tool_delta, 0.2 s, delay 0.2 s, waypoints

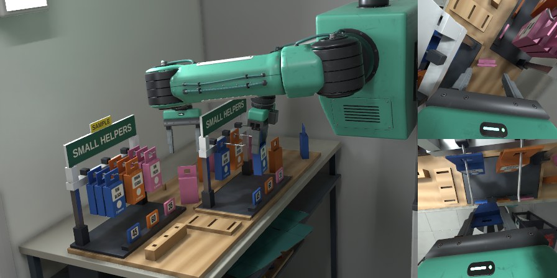R 106 521 1589, -12 99 6, 39 -1 92, 55. L -114 539 1668, 0 97 -23, -99 2 10, 72. Base. Camera 724, -2 29 96, 100 8 0

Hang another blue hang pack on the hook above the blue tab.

R514476513500500508497 L494502529501502483500 B500500500
